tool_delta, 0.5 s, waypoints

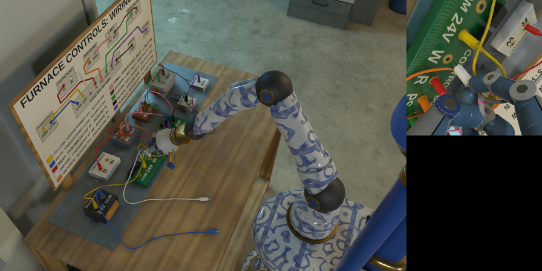R -187 1144 872, -68 71 20, -68 -71 20, 13, tips 0 28 101, 7 -2 141, -7 -2 141. Base. Camera 2071, 1 77 63, 100 -1 0

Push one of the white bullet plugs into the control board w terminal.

R497495508504500499501t500500500i485500492m515498491 B500500500
